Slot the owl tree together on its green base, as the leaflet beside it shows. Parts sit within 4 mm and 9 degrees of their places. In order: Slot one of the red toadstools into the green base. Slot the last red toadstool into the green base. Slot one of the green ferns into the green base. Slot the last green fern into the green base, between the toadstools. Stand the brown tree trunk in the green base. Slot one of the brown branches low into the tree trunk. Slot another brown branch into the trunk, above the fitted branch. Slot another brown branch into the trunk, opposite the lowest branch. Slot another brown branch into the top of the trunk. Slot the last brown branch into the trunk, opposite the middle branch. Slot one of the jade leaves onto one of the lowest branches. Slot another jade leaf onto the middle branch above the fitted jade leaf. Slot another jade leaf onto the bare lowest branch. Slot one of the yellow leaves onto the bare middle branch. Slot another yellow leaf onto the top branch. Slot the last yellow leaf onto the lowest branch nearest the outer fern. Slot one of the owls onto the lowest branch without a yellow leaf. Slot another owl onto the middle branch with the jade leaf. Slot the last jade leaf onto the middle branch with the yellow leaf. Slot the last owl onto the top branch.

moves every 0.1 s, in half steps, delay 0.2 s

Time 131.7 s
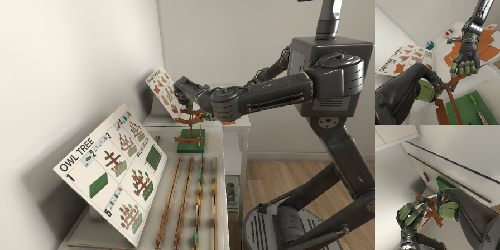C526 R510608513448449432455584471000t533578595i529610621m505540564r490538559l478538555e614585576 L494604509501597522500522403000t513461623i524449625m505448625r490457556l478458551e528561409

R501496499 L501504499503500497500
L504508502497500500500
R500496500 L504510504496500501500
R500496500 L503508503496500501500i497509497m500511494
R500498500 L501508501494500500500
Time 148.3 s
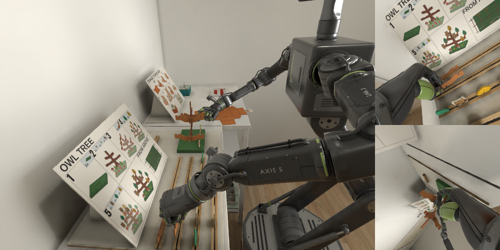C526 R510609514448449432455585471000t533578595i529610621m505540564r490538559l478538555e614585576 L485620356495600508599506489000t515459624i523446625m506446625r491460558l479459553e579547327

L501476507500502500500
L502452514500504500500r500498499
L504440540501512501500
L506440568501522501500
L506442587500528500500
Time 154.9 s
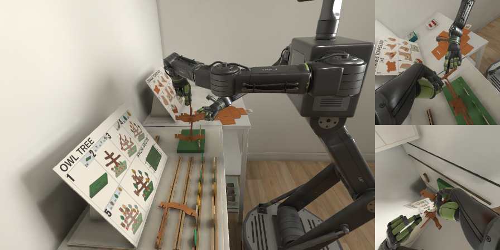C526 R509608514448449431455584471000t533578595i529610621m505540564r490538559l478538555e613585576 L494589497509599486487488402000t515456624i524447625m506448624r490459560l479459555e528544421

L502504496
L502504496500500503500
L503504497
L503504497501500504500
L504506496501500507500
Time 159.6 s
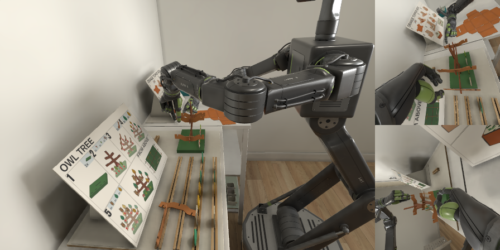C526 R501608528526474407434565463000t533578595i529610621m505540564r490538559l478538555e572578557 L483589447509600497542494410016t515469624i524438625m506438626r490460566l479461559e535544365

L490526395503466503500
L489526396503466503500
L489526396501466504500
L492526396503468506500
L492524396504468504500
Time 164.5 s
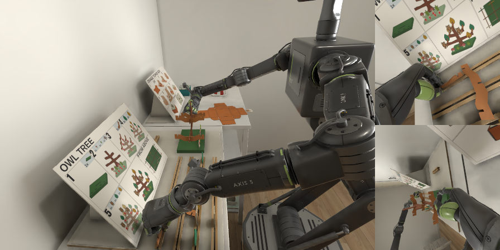C526 R501608526526474407434565464000t533578595i529610621m505540564r490538559l478538555e573579557 L473629357494599509599507489000t515461624i523447625m506447625r490460565l479461559e567553333

L501490501r500500497
L503480500l500500498
L503468500r500500497l500500498
L503462500
L501464501r500499497l500499498
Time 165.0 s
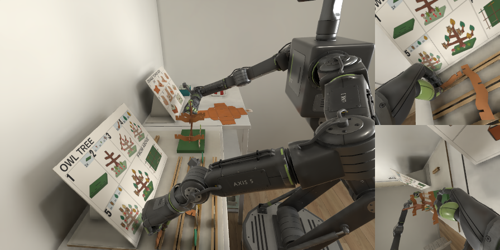C526 R501608526526474407434565464000t533578595i529610621m505540564r490538559l478538555e573579557 L473627357494599509599507488000t515460624i523446625m506448625r490460560l479461555e568552333

L503472503
L503482503
Lr499499499l500499499
hold
hold
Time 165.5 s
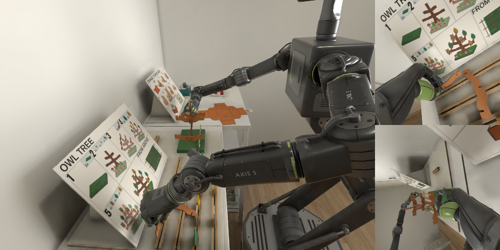C526 R501608526526474407434565464000t533578595i529610621m505540564r490538559l478538555e573579557 L473620357494599509599507488000t515460624i523446625m506448625r490459557l479460552e569550332

L503472506r500499499l500499499
L505450517499504501500
L511446547499516501500e503484497
L515454578500528500500e490488504
L517460596500534500500e483492508
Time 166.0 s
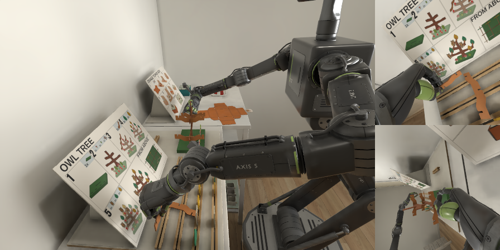C526 R501608526526474407434565464000t533578595i529610621m505540564r490538559l478538555e573578557 L474613362494599509598508483000t515460624i523446625m506448625r490458556l478458551e571548331

L518464600499536501500
L518462600500538503500
L518462600501538501500
L518462600500536500500t501482493r500499499
L518462600500536500500
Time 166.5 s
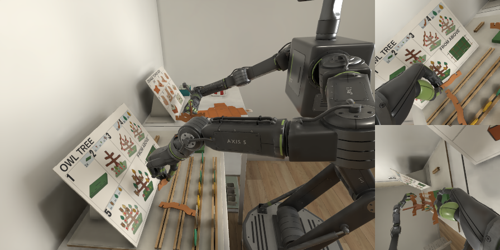C526 R501608526526474407434565464000t533578595i529610621m505540564r490538559l478538555e572578557 L478603388496599510587509452000t515460624i523446625m506448625r490458556l478458551e566547334

L520462601500536500500
L520462598500536500500e452492533
R503498500 L520462598500536500500
L518462600501536501500
L518462600501536501500
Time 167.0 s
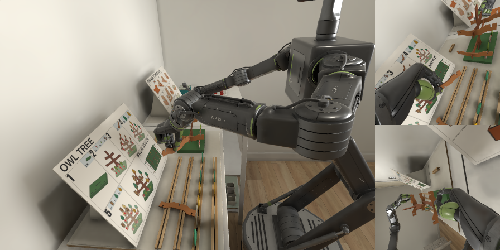C526 R501609526526474407434565464000t533578595i529610621m505540564r490538559l478538555e573579558 L483593415499599510566508426000t515460624i523446625m506448625r490457555l478458551e554546341

L519464597500536500500
L520464598500536500500
L518462600501536501500e448486564
L518460600500536503500e450484570
L519462597500536503500
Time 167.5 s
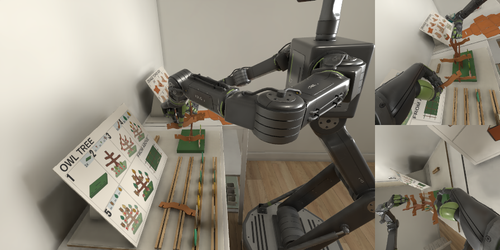C526 R501608527526474407434565464000t533578595i529610621m505540564r490538559l478538555e573579558 L487584442502599511537509408000t515460624i523446625m506448625r490457555l478458551e541544356

L521462597500536500500
L520462596501536501500
L519464594500534503500
L519466591500532503500e472482594
L518476579501528501500
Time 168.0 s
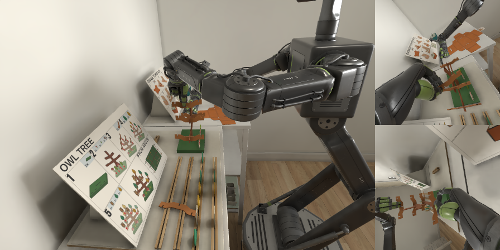C526 R501609527526474407434565464000t533578595i529610621m505540564r490538559l478538555e573579558 L492574468504600509504509400000t515460624i523446625m506448625r490457555l478458551e529542378

L512490560501522501500
L507508531500514500500
L504514510
L503514497
L502508496
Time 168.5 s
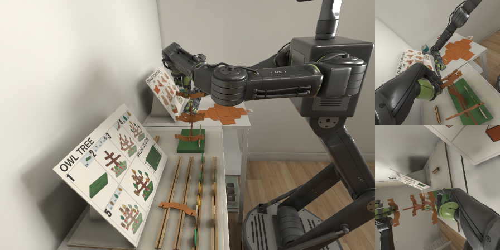C526 R501609527526474407434565464000t533578595i529610621m505540564r490538559l478538555e573578557 L494573482505600508487509401000t515460624i523446625m506448625r490457555l478458551e526541393

R503496497501500501500 L502504496
hold
Lt500482493i499509496
hold
R504496496
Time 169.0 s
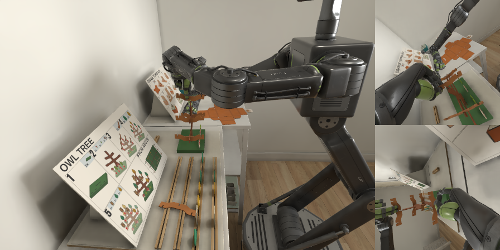C526 R501609527526475407433565464000t533578595i529610621m505540564r490538559l478538555e572578557 L494575482505600508487509401000t515460624i523447625m506448625r490457555l478458551e526542393

hold
hold
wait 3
L503498494
hold
hold
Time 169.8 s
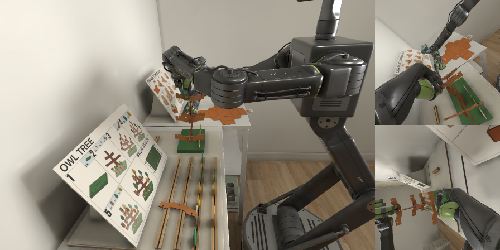C526 R501609527526475407433565464000t533578595i529610621m505540564r490538559l478538555e573578557 L494575482504600508487509401000t514460624i523447625m506448626r490457555l478458551e526542393

hold
L502500496500498494500
L500500494500498492500
L500502494500498492500
L502502496500498494500
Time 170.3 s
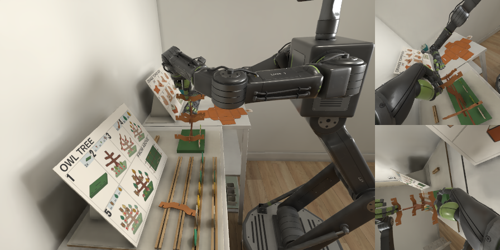C526 R501609527526475407433565464000t533578595i529610621m505540564r490538559l478538555e573578557 L494575481508599509489509401000t514460624i523447625m506448626r490457555l478458551e526542393

hold
hold
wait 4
L503498500
L504500502503500500500
hold
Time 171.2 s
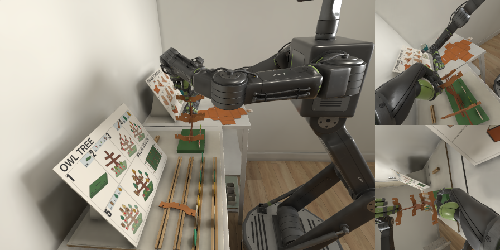C526 R501609527526475407433565464000t533578595i529610621m505540564r490538559l478538555e573578557 L494576481510599509490510401000t514460624i523447625m506448626r490457555l478458551e526543393

L503502497
L502502496
L502504496
L501504499500498503500
L504506499500500506500
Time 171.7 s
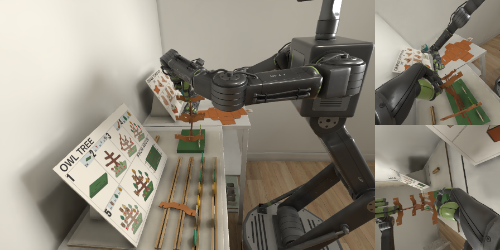C526 R501609527526475407433565464000t533578595i529610621m505540564r490538559l478538555e573578557 L494577481510599510490511401000t514460624i523447625m506448626r490457555l478458551e526544393

L506506497501500507500
L503508497501500507500
L500510497
L500508497
L499510499
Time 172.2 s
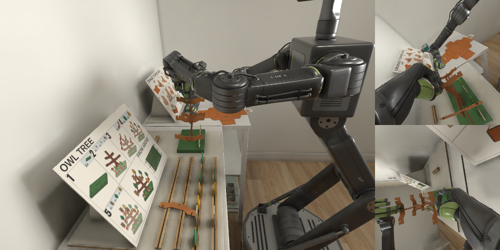C526 R501609527526475407433565464000t533578595i529610621m505540564r490538559l478538555e573578557 L494579481505599510490511401000t514460624i523447625m506448626r490457555l478458551e526545391

L499510499499500499500
L499512499
L497514497499502499500
L499518496500502497500
L501498499500500500500
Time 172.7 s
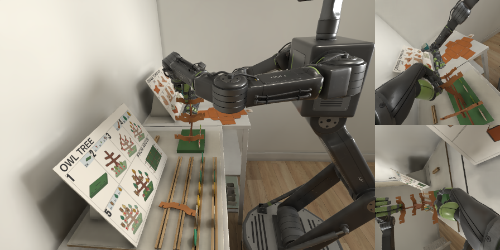C526 R501608527526475407433565464000t533578595i529610621m505540564r490538559l478538555e572578557 L493579482506599510489511401000t514460624i523448624m506448626r490457555l478458551e526545392

Li498506498
hold
hold
L504500496
hold
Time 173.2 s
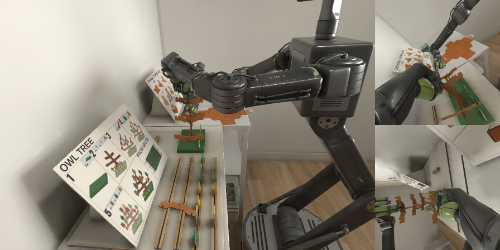C526 R501609527526475407433565464000t533578595i529610621m505540564r490538559l478538555e573578557 L493579482506599510489511401000t514460624i523447625m506447626r490457555l478458551e526545392

Lt502482493i499508497
hold
L500500497500496494500
L500502497500494489500
L500504497502496490500
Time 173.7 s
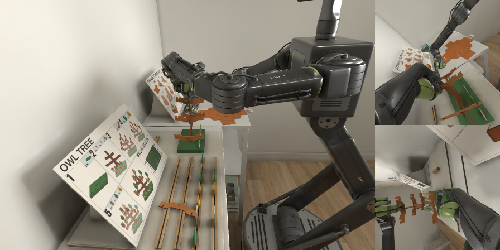C526 R501609527526475407433565464000t533578595i529610621m505540564r490538559l478538555e573578557 L493579482507599511491511401000t514460624i523447625m506447626r490457555l478458551e526546392

L500508497
L502510496
L502514496
L502516496
L502520496
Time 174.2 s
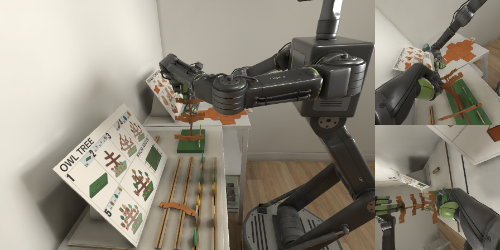C526 R501608527526475407433565464000t533578595i529610621m505540564r490538559l478538555e573578557 L493579482511599512493513401000t514460624i523447625m506447626r490457555l478458551e526547393

hold
L500498497500500500500t503481492
L502498496
hold
hold
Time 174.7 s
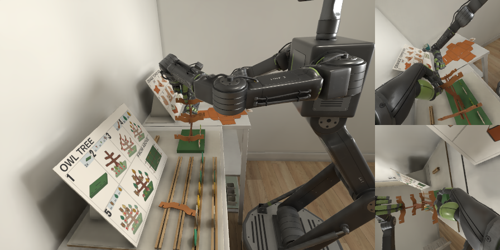C526 R501609527526475407433565464000t533578595i529610621m505540564r490538559l478538555e572578557 L493579482512598513493514401000t515460624i523447625m506447626r490457555l478458551e526547393

hold
hold
hold
hold
L502502496499502499500
L502506496497504497500
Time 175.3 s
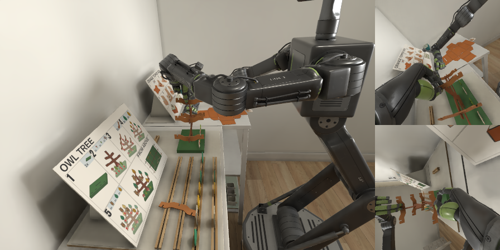C526 R501609527526475407433565464000t533578595i529610621m505540564r490538559l478538555e573578557 L493579482512599513493514401000t515460624i523447625m506447626r490457555l478458551e526547392

L503510497
L502514496
L500516494
L500520494499500499500
hold
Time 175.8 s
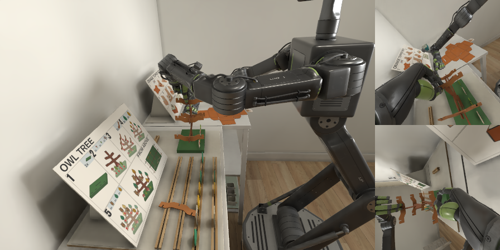C526 R501608527526475407433565464000t533578595i529610621m505540564r490538559l478538555e573578557 L493579482513598512492513401000t515460624i523447625m506447626r490457555l478458551e526547394

L500522494497502500500
L500520494
hold
L502518496
L502516496
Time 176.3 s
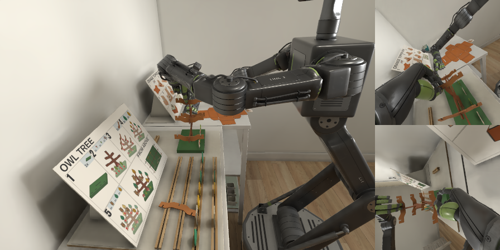C526 R501608527526475407433565464000t533578595i529610621m505540564r490538559l478538555e572578557 L493579482514598513491514401000t515460624i523447625m506447626r490457555l478458551e526548394

hold
hold
L503514494
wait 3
L500518494497498503500
L500520494
L502524493497498503500
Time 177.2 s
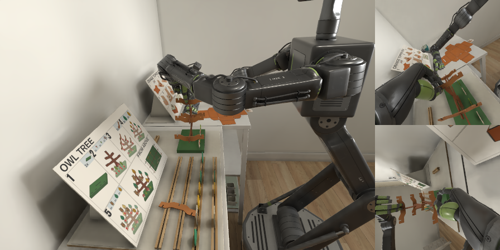C526 R501608527526475407433565464000t533578595i529610621m505540564r490538559l478538555e572578557 L493579482514598512492514401000t515460624i523447625m506447626r490457555l478458551e526547394

L502528493
L500532494
L499534493
hold
L500536492
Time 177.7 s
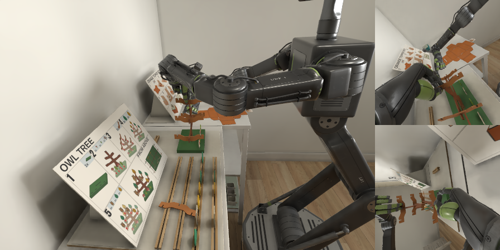C526 R501608527526475407433565464000t533578595i529610621m505540564r490538559l478538555e572578557 L493579482513598514493515401000t515460624i523448625m506448626r490457555l478458551e526548394

hold
L502534493
L502532493
L500530492
hold
L502530493
hold
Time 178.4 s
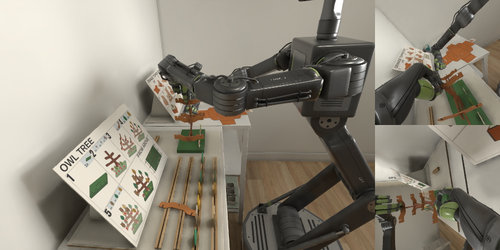C526 R501608527526475407433565464000t533578595i529610621m505540564r490538559l478538555e572578557 L493579482513598513493515401000t515460624i523447625m506448626r490457555l478458551e526548394

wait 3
L502534493496500504500
L503538492
L502542490
L499544490
L499548490
